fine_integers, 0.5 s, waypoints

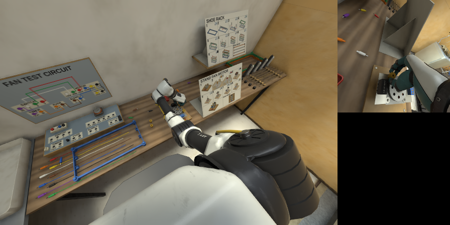R 490 -366 891, 0 0 -100, -33 -95 0, 12, tips 14 34 123, 24 61 125, 5 61 124, -10 40 59, -21 40 53. Base. Head -29 55. Camera 55 -36 1553, 50 -28 -82, -49 -87 0
49027,-36554,89101,-30968,5180,19,1169,1406,3439,12308,2447,6097,12488,546,6121,12401,-960,4028,5916,-2105,3996,5338,0,0,0,-5075,9578

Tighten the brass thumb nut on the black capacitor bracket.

48980,-36663,89163,-30813,6106,158,0,1543,3895,12229,2289,5837,12404,592,5945,12330,-954,4213,5631,-2105,4096,5138,2,4,4,-5077,9578
